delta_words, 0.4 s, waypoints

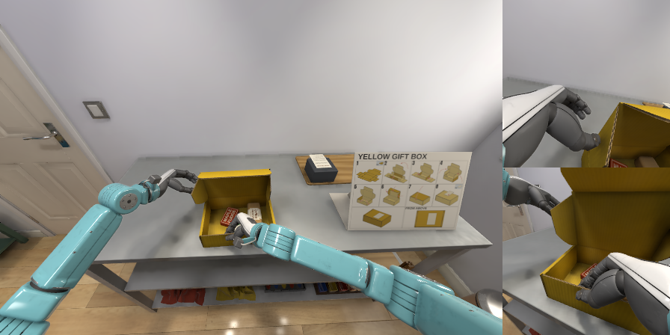R -75 534 292, -62 78 -5, -8 -1 100, 0, tips 16 39 124, 21 50 126, 5 51 124. L -203 428 426, 76 59 26, 33 -1 -95, 41, tips 13 -20 124, 21 -76 126, 4 -76 125. Base. Camera 602, 0 63 77, 100 0 0

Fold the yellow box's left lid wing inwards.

R down 11 near 1 tipnear 1 tipright 1t503530486i497479489m500492496 L right 37 down 4 away 2 tipnear 7 cw 12 tipright 6 open 6t504506500i500501500m500501500 B500500500
